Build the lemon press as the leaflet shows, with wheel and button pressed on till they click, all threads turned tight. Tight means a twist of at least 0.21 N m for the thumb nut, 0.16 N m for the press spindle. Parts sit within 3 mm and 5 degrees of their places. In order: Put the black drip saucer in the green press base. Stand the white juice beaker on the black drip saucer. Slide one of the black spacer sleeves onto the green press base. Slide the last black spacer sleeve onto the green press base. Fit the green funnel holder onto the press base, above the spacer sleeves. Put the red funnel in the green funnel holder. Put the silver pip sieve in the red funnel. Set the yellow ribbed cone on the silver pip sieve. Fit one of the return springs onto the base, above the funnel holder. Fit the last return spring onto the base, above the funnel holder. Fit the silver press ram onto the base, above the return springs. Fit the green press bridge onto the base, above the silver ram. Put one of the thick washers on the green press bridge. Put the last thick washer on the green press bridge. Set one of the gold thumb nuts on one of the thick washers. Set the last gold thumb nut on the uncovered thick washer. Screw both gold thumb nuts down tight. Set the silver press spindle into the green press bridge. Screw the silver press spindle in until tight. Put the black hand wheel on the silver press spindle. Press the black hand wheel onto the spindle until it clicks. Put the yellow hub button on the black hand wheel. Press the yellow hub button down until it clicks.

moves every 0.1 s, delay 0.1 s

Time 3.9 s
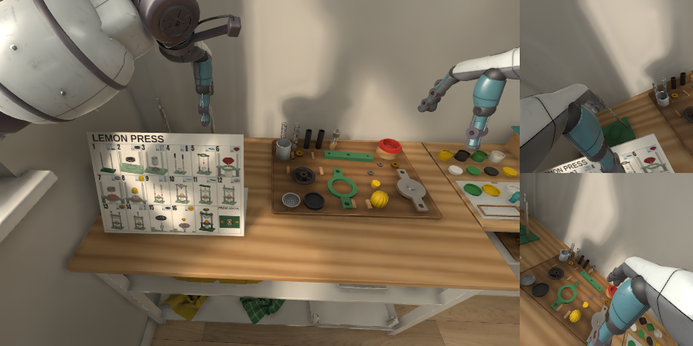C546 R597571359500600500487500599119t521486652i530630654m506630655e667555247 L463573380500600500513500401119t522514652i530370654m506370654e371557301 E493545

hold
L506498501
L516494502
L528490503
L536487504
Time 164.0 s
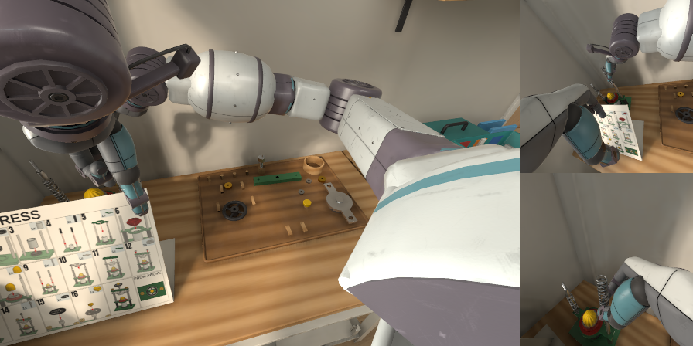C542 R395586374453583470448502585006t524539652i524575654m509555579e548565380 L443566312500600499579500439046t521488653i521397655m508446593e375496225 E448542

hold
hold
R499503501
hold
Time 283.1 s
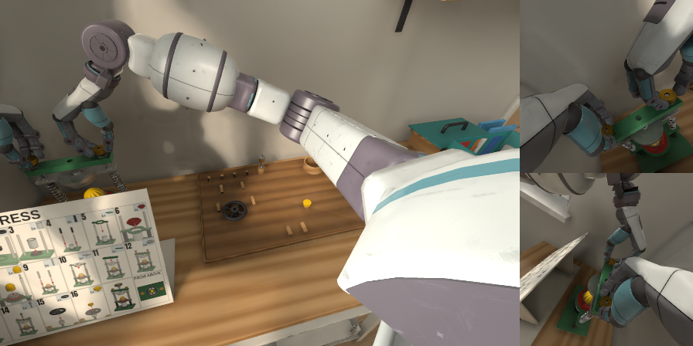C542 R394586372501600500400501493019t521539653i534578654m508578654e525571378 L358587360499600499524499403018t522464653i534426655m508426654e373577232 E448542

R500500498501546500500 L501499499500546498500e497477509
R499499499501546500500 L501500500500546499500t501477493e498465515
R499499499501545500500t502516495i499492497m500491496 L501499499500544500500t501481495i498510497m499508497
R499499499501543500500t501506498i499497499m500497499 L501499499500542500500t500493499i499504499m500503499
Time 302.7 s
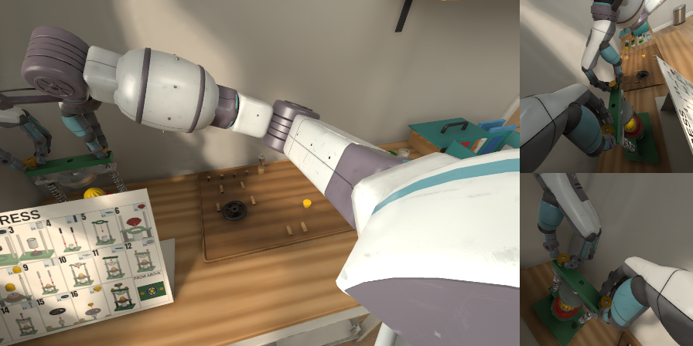C542 R394587372499600500450500586022t522537652i535578655m509579654e514575375 L358588360500600500423500436021t522465653i534424654m509423654e378560246 E448542

R501500499501481499500t500499500i500501500m500501500 L501499500499481500500t499500500i500499500m500499500e485512478
R502500499500465500500t500498500i500502500m500502500 L500500499500465500500t499500500i500497500m500498500
R501499499500460500500t500494500i499507500m500506500e532496508 L500499499500460500500t500504500i500493500m500493500
R501499500500457500500i499508499m500506499 L501500500501457500500i500492500m500493500e485526465
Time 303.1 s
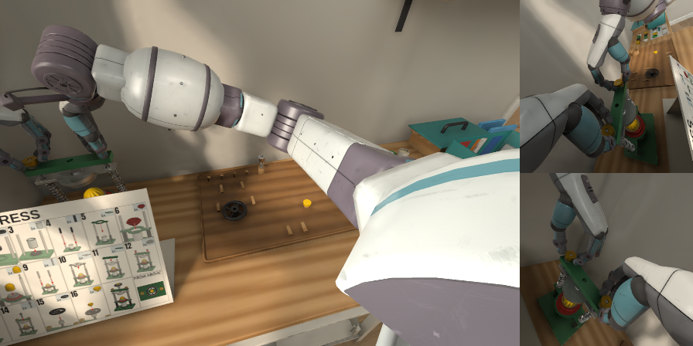C542 R394587372501600501428500569026t522535653i535581655m509582655e516575375 L358588360500600499444499417025t522467653i533421654m509421654e376562242 E448542

R501500501499456501500i499505499m500504499e525491506 L501501501501456500500i501495500e494532475
R501500502498456501500t500499501i500501500m500501500 L499501500501456500500t500500499m500498500
R501500502498456501500 L499501500501456500500t500499500
R500499502499456501500 L499499500501457501500
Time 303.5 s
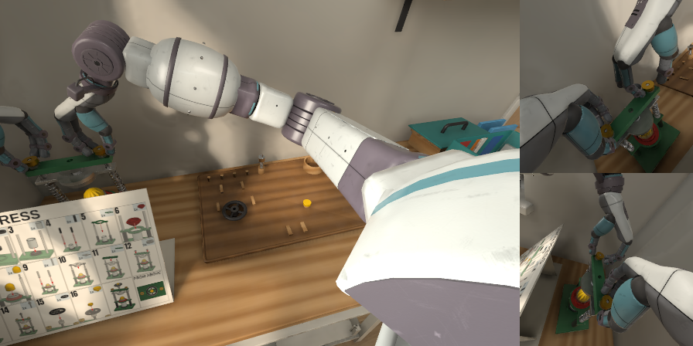C542 R394587372501600501401501511036t521530653i534587654m509587654e526572378 L358588360500600499506499400035t522470653i534415654m509415654e372573231 E448542

R499500501499456501500i500499500m500499500 L500500500500457501500
R499500501499456500500t500504500i500497500m500497500 L499500500500455501500t500497500i500502500m500503500
R499500502499454500500t500506500i500495500m500496500 L499500501500454501500t500495500i500504500m500505500
R499500502499458500500i500495500m500496500e464493494 L500500501500459501500t500495500
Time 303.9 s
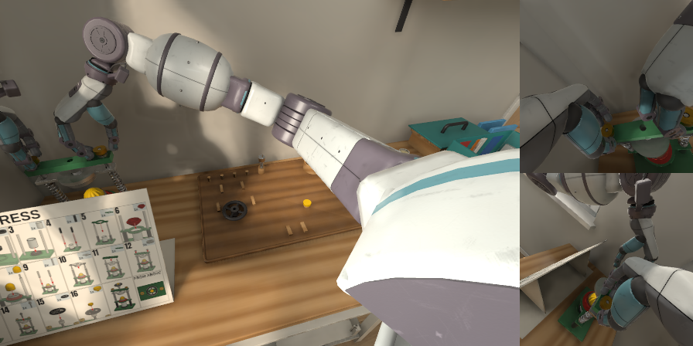C542 R395587372500600501415501448031t522533653i534584655m509584654e520573377 L358588360501600500566499425031t522468653i534416654m509417654e372574231 E448542

R499500500499476500500t500505500i500495500m500501500 L500500501500476501500t500496500i500504500m500505500
Rt500505500i500495500 L500499500499492501500t500501500i500504500m500505500
R500499499500499499500t500505500i500494500 Li500504500m500505500
Rt500502499i499499499m500499500 Li500504500m500505500
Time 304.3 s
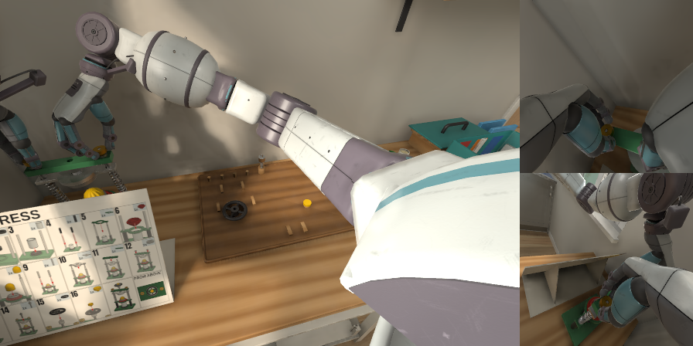C542 R394587372500600500434500425023t521538654i534579655m509584654e511571375 L358588360501600500585500448024t521467654i534421654m509423655e376574238 E448542

Rt501509497i499496498m500495499 Li500504501m500500499
Rt502517494i498493497m500492497 Lt500494499i499501500m500503499
Rt502523492i498489496m500490496 Lt501486497i499503498m500506497
R499499499500514500500t502521493i498489497m500491497 L500500499500514500500t502482495i499506497m500508497
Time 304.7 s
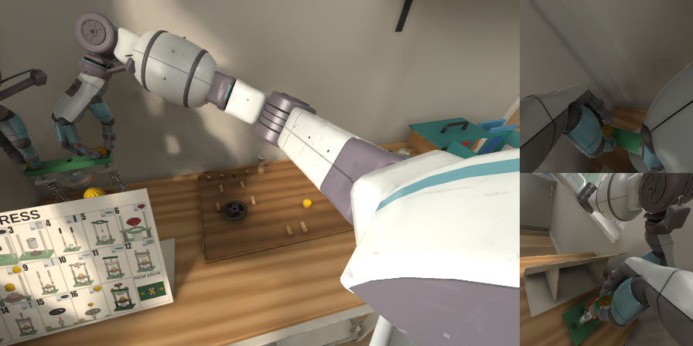C542 R394587372500600500435500424019t522540653i534578654m509582653e510571375 L358588360500600499585500448022t521466653i534423655m509424655e376573238 E448542

R499499499500534500500t501517495i499491498m500493498 L500500500500533500500m500508497
R499499498501544500500t501516495 L501500500500543500500t501482495i499507498m500509497
R499500499501545501500t501519494i499491497m499492498 L500500500501545499500t500481495i498508498m499510496
R499500499500544501500t502522493i498490497m499491497e522504502 L500500500501545499500t500479494i498510497m499512495
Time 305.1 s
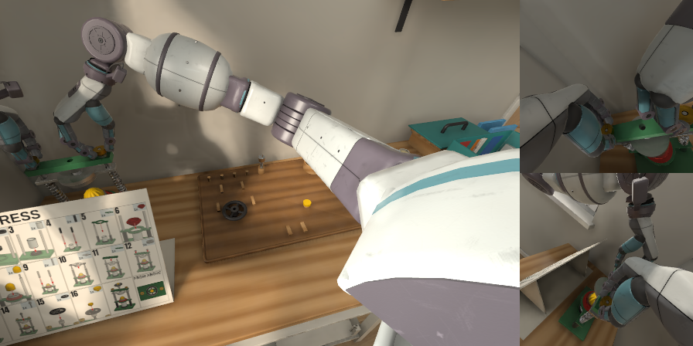C542 R394587372501600501406502465019t521540653i534577654m509581654e519572377 L358588360499600498551499414019t523464653i534424654m509424655e373574232 E448542

R499499499500543501500 L500500500501543499500t500478494e493488494
R499500500500542501500 L500500500500542499500e491472497
R499500500500541500500 L500500500500542499500t500478493e497473507
R499500500500541500500 L500500500500542499500
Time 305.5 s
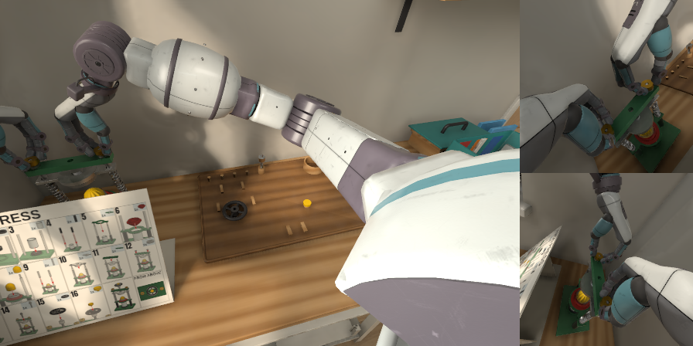C542 R394587372500600500404500528019t521540653i534577654m508581654e526573378 L358588360499600499489499401018t523463653i534424654m508425654e370569229 E448542

R499500500501542500500t503520493i499491497m500492497 L500500500500542499500t499480494i498509497m500510496
R499500500501541499500t501509498i499496499m500497499 L500500501500541499500t500491498i499504499m500505498
R499500500501540499500t500499500i500501500m499500500 L501500501499539499500t500501500i501500500m499500500
R499500500501536499500m500501500 L501500500499535500500i500499500m500499500
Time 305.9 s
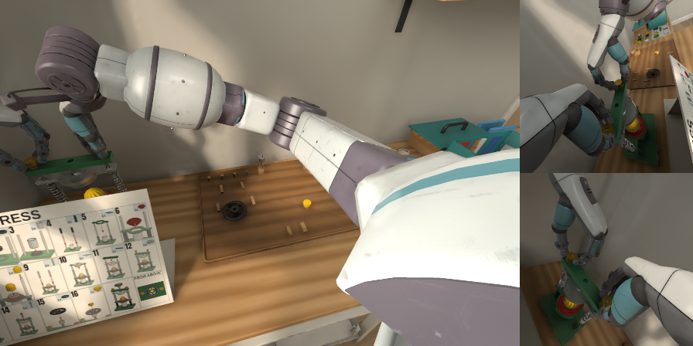C542 R393587372499600500438500578020t521539653i534577655m509582654e518574376 L358588360500600501433501426019t524464653i534424654m508425654e375562241 E448542

R500500500501510499500i500501500 L501500500499510501500t499500500m500499500
R501500500500480499500t501500500i500501500m500501500e517496506 L500500500498480501500t499500500i499499500m500498500e485512476
R502500500500464499500t500499500i500502500m500502500 L500500499499464500500t499500499i500498500m500498500
R503499500500458499500t499494500i500506500m500505500 L501499499500459500500t500504499i500494500m500493500
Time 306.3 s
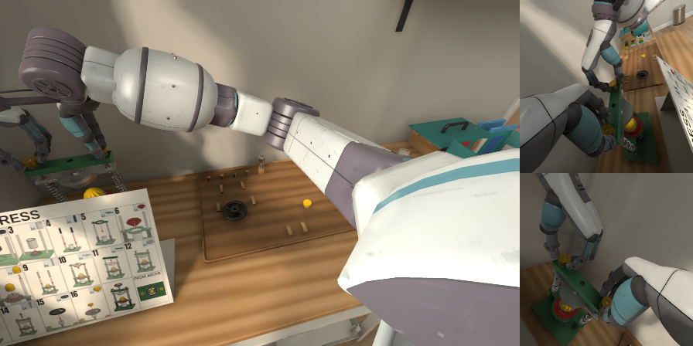C542 R393586371500600501439499579024t522537653i534579655m508583654e513574375 L358588360500600499433499426023t522467654i534422654m508423655e377558246 E448542

R502501501500456499500t500492499i500506500e530492507 L500500500500456500500t499505500i500492500m501492500
R502501502499456500500t500494500 L500501501501456500500t499504500i500494500e492527473
R502500503498456501500t500498500m501500500 L500501501501456500500t499500500e505540489
R501502503498456500500m501499500 L500502500501456501500e510537499
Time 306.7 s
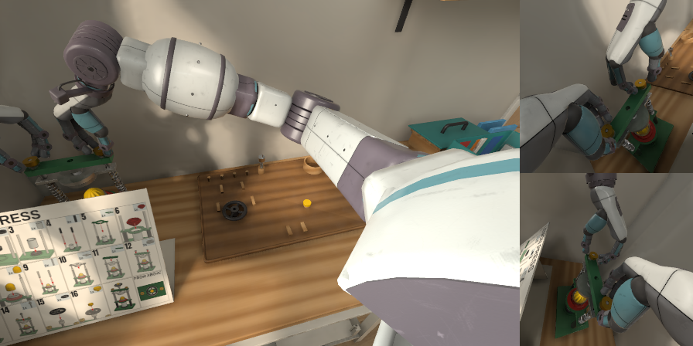C542 R394586372501600502403500526036t521530653i534585655m508588654e525571378 L358588360500600499490499400036t522471653i534415654m509415655e370567231 E448542

R500501503499456500500m500498500 L499500501500456501500
R500499501499456500500m500501500 L499499500500456501500m500501500
R500500501498455500500t500504500i500496500m500498500 L499500499500454501500t500496500i500503500m500504500
R499500501499453500500t500505500i500495500m500496500 L499500500500453501500t500495500i500504500m500505500
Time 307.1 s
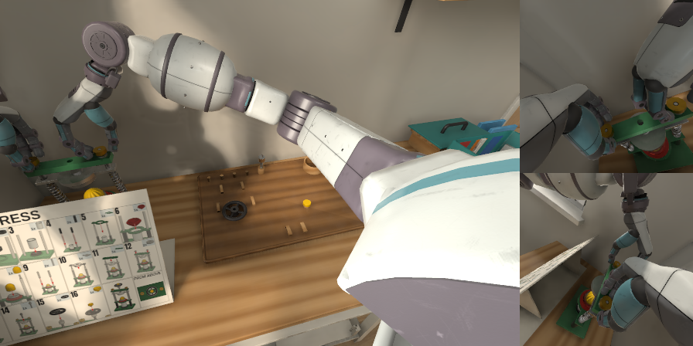C542 R394587372500600502407501462035t521530653i534585655m509587654e523571378 L358588360501600499553499415034t521470653i534414654m509415655e373577232 E448542

R499501501499459500500i500495500 L500500501500460502500i500504500m500505500
R499500501499477500500t500504500i500495500m500496500 L500500501500477502500t500497500i500504500m500505500
R500499500t500504500i500495500m500496500 Lt500502500i500504500m500505500
Rt500504500i499500500m500496500 Li500504500m500505500
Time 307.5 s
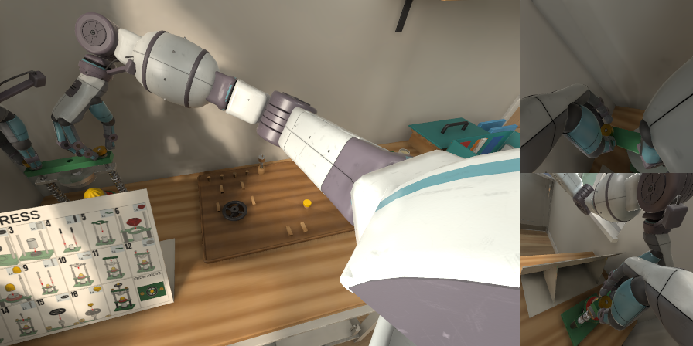C542 R394587372499600501434500425025t521536653i534580655m509582654e511571375 L358588360501600500585500448025t521467653i534420654m509422655e378577238 E448542

Rt500499500m500496500 Li500505500m500501500
Rt501503499i499496499m500499500 Li500505500
Rt502512497i499491498m500497498 L500500500499501500500t500498500i500501500m500503499
R501500500500515499500t502515496i499490498m500495498e515499504 L501500500499516500500t501489498i499504498m500507497
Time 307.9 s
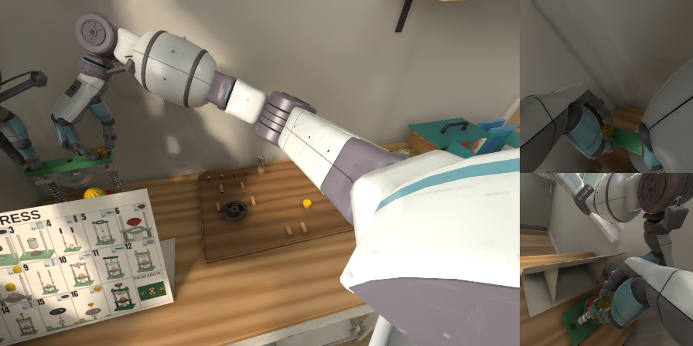C542 R394587372500600501434500425023t521536653i533579655m509579654e511571375 L358588360500600500585500448024t521468653i534424655m509423655e378577239 E448542

R501501499500535499500t502517495i499490497m500494497 L501500500500535500500t502480495i498508497m499511496
R502500499500545500500t502518495i499490497m499494498 L501499499500544500500t502479495i498509497m499510496
R501500499500545501500t503520494i498489496m499492497 L500499500501545499500t501478494i498510497m499511496e490498483
R501500499500544501500t505521493i498488496m499491496e519513500 L500499500501544499500i498511496m500511495
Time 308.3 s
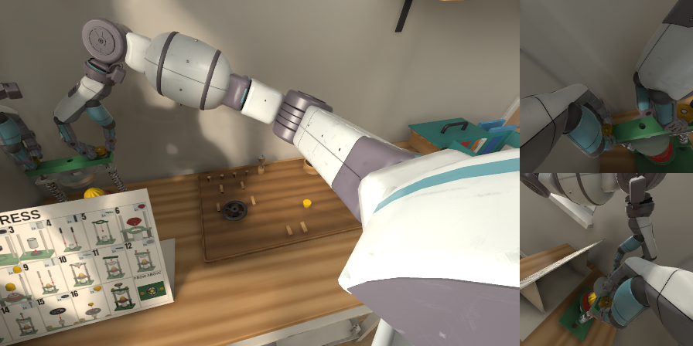C542 R394587372501600500406501466020t519538653i534578655m509579654e520571377 L358588360499600498550499413019t522465653i533424654m508425655e375578233 E448542

R500500499500544501500t505522493m500490496e507520496 L500499500501544499500
R500500499501544501500 L500499500500544499500e499487506
R500500499501544500500 L501499500500544499500e498474510
R500500498501544500500 L501499500500544498500e501466517
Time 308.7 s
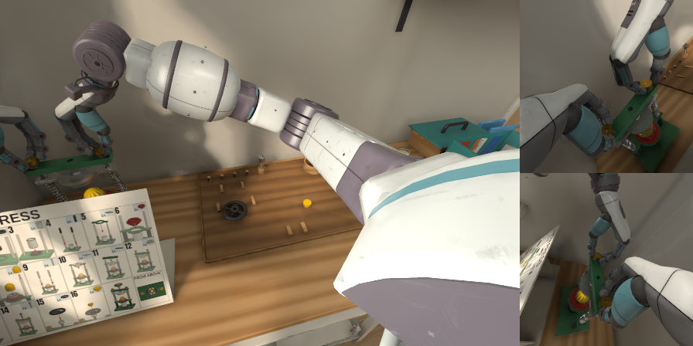C542 R394587372500600500405500531020t520538653i534578655m509579653e525575377 L358588360499600499486499401019t522465653i533424654m509426654e373574232 E448542

R499500498501545500500t503516496i498491498m499493498 L500499500500544498500t500485496i499508498m500507497
R499500499501543500500t501505499i499497499m500498499 L500499500500542499500t500496499i500502499m500502499
R499500499501540499500t500499500i500501500m500500499 L500499500500540500500t500501500i499500500m500499500
R499500499501527499500m500501500 L501499500500527500500i500499500
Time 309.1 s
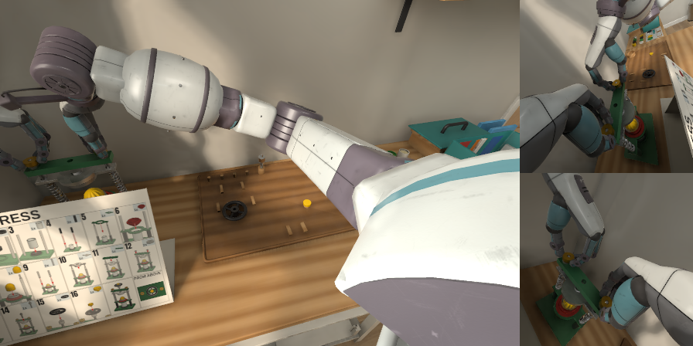C542 R394587372499600500443500582022t519537653i534578655m509580654e516576375 L358588360500600500429500430021t523466653i534423654m509425654e376562243 E448542

R500500499501497499500t501499500i500501500 L501499500499497500500t499501500m500499500
R502500499501472499500i500501500m500500499 L500500499499472501500i500499500e479520467
R502499500500462500500t500497500i500504500m500503500 L500500498499461501500t500502500i500497500m500497500
R502499500500458500500t500495500i500507500m500506500 L501499499500457500500t500505500i500493500m500492500
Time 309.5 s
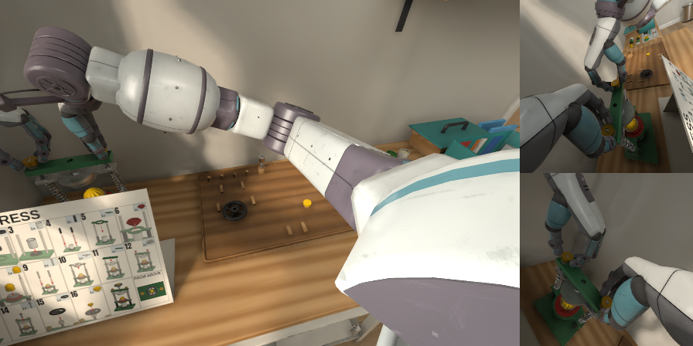C542 R394587371501600501434500575025t520536653i534580655m509582653e514576374 L358588360500600499437499422024t522468653i533422654m509424655e377560245 E448542

R502500501499456500500t501495500m500506501e529491507 L501500500501456500500m500491499e489530469
R501500502499456501500i500503500 L500501500501456500500t499501500e501540483
R501499503499456501500m500500501 L499501501501456500500m500497500e506535492
R501500502499456501500m500498500 L498501501501456501500t500498500
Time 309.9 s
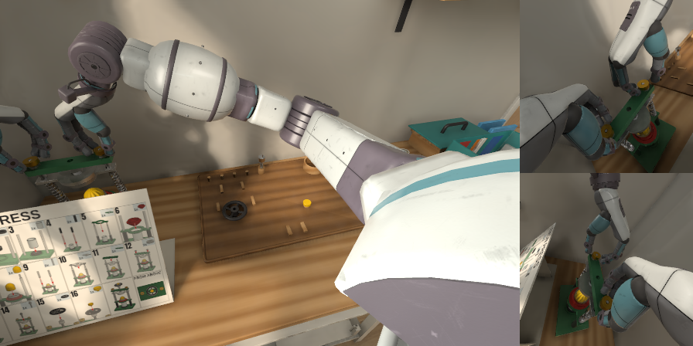C542 R394587372501600502402501520036t521531653i534586655m509588654e525574377 L358588360501600499497499400036t521471653i533415654m509414654e372572232 E448542

R500499502498456501500 L498499500501456501500
R499500501499456500500t501501501i499497500m500498500 L499500499500455501500t500497500i500501500m500501500
R499500502499455500500t501504500i499494500m500495500 L500500500500454501500t500495500i500505500m500504500
R499500502499454500500t500505500i500494500m500495500 L500499501500453502500t500495500m500504500
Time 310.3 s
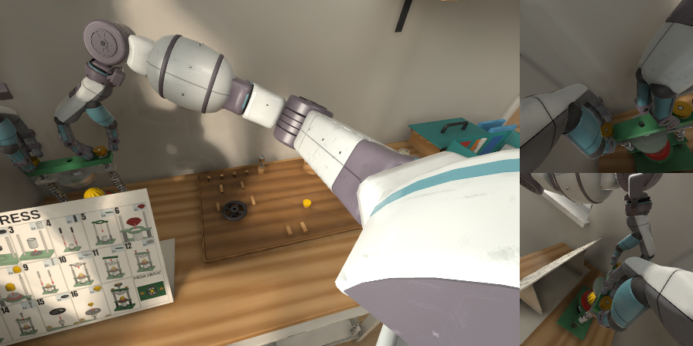C542 R394587372500600501407501463035t521530653i534585655m509586654e521574377 L358588360501600499552499415034t522469653i533415654m509414654e374578232 E448542

R499500501499466500500t500505500i500494500m500495500e470492495 L500500501500466502500t500496500i500505500m500504500
R499499500499485500500t500504500i500499500m500499500 L500499501500485502500t500501500i500505500m500504500
Rt500504500m500501500 Li500505500m500504500
Rt500504500 Li500505500m500504500
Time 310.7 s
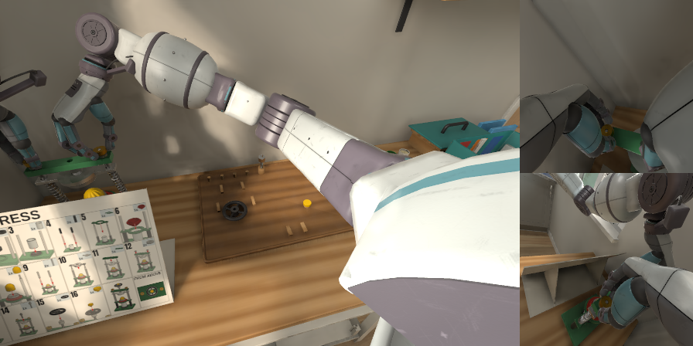C542 R394587372499600500434500425024t521536653i534580655m509581655e510572375 L358588360500600500585500448026t521468654i534423655m509420654e378578239 E448542

Rt501504499i500495499m500497499 Li500505500m500505500
R500500500500514499500t502510497i499492498m500493498 L500501500500514500500i500500499m500505500
R500500499501533499500t502515495i499490497m499490497 L501501500500533500500t500497499i500502499m500500499e488502479
R501499498501544500500t502516495i498490497 L501500499500544500500t501487497i499506498m500503498
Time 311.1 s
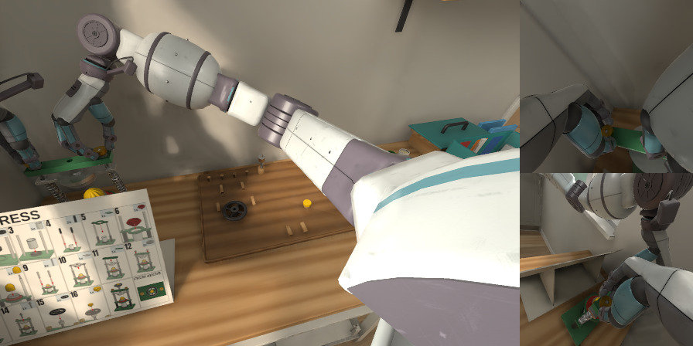C542 R394587372501600500424501435021t521538653i534579655m509580654e512572375 L358588360500600499577500436023t522468653i534425654m509425655e378578238 E448542

R501499498500546501500t502518494i498490497m499492497 L501498498500547499500t501479495i498511497m500506497
R500499499500546501500t504520494i498489497m500491497e522507502 L500499499500546499500t502476493i498514496m499510496
R500499499500545501500t506522493m500490496 L500499500501545499500t501478494
R500499499501544501500 L499499500501544498500e498486504
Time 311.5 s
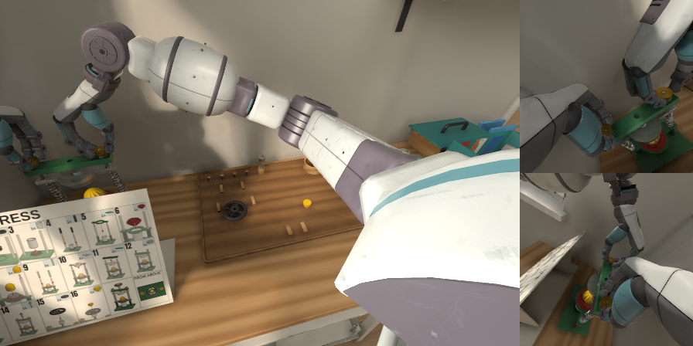C542 R394587372501600500400501498019t518539653i534577654m509580654e524574377 L358588360499600498519499402019t522464653i534426655m508425654e373577231 E448542

R499499500501544501500 L500499500500544499500e497473509
R499499500501545500500 L500499500500545499500e500465517
R500499501501543500500t505515496i499494498m499491497 L499498500500542499500t500485496i498509497m500507497
R501500501500485500500t500503499i500500499m499496499 L500500501500484500500t500496499i499503499m500502499e499512492
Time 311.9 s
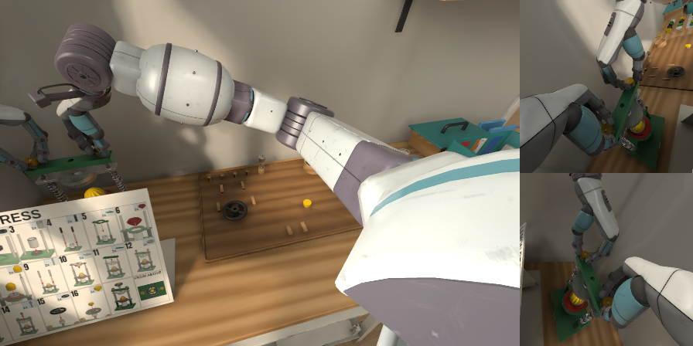C542 R394587371500600500419500559018t519540652i534574654m510582655e522574377 L358588360499600499454499411018t523463653i535426655m508425654e373567235 E448542

R502501501500467500500t499499500i500503501m500499500 Lt499501500i500500499m500499500
Rt498499500i500503501 Lt499500500i500499500
Rt497498500i500501500m500500499 Lt500500499m500499500
Ri500501500m500500499 Li500499500
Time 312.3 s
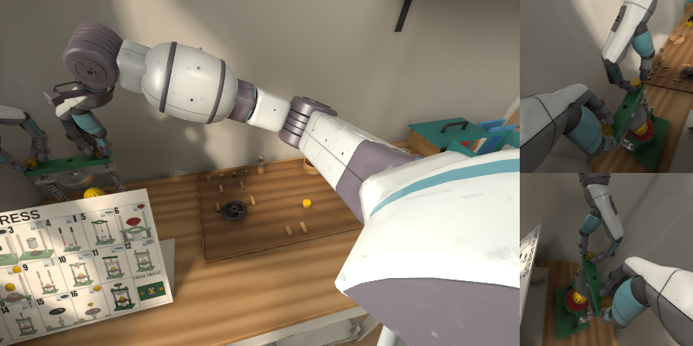C542 R394587371500600500409500541022t518538653i535578655m509583655e524574377 L358588360499600499475499403022t522466653i535425655m508423654e372570234 E448542

Rt504502500i499498500m500497499 L500501500500501500500t499496499i498502499m501500500
R500500500500506500500t505508499i499495499m500494499 L500500500500506500500t500488498i498506498m501503499
R499500501500513500500t504511498i499494498m500493498 L499499501500512500500t500481496i498510497m500507497
R498500501500515500500t501512497i499493498m499492497 L499499501500516500500t501478494i498512496m500509496
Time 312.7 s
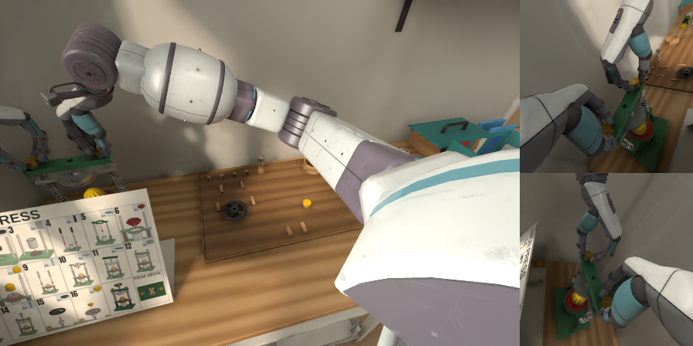C542 R394587372500600500412500547021t520539653i534577655m509582655e523574377 L358588360499600499469499405021t522465653i534425655m509423654e372570234 E448542

R499500501500516500500t501514496i498493498m499492497 L499499501500517500500t501476493i497512496m500509496
R500500501500516500500t503516495m499491497 L499499501500516500500
R500500501500516500500t504519495i498493498m499490497 L500499501500516500500t499478493
R499500501500517499500t505520494i499492498m499489496 L500499501499516500500
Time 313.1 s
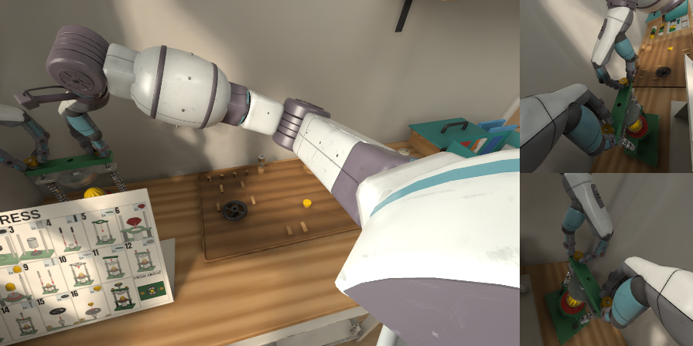C542 R394587372499600499425500566018t517539652i534575654m509581654e520575376 L358588360499600499447499415018t524463653i534425655m509425653e375567239 E448542

R499500501500517499500t506521493i498492497 L500499501499516500500
R500500501501517499500t508521493m500489495 L500499501500517500500
R500500501501516499500 L500499501500516500500
R500500502500512500500 L500499501499512501500
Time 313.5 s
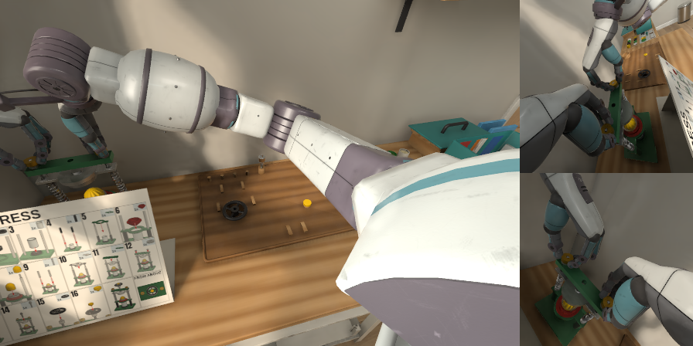C542 R393587371500600500443500582017t513541652i534573654m509581654e514576375 L358588360500600499428499431018t524463653i534425655m509425653e378562246 E448542

R501499502500509500500t512520494m499488496 L500499501499508501500
R501499502500507499500 L500499501500506500500t497478494i498513496
R500500500500500500500 L500500500500500500500
hold
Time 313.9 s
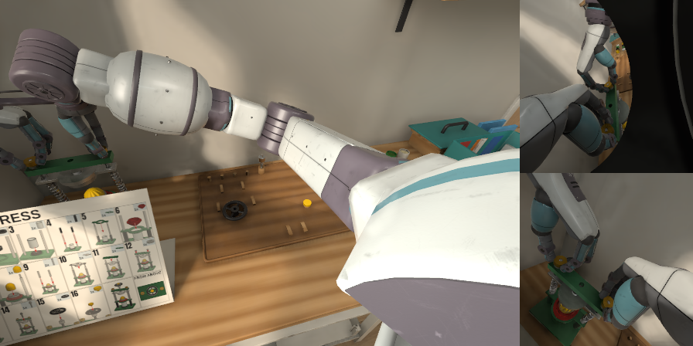C542 R393587371500600500452500588017t512540652i534573653m508581654e510576374 L358588360499600499421499439018t525463653i534425655m509425653e381558251 E448542

R501500501t514521494 Lt496479493
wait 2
Rt513520494 Li498512496
Rt506510498i499497499m500494498 L501499501t498490497i499506498m500504498
Rt499500500i500501500m500499500 L501499502500498500500t500501500i499500500m500500501
Rt500499500m500501500 L501499502500485500500i500499500m500499500
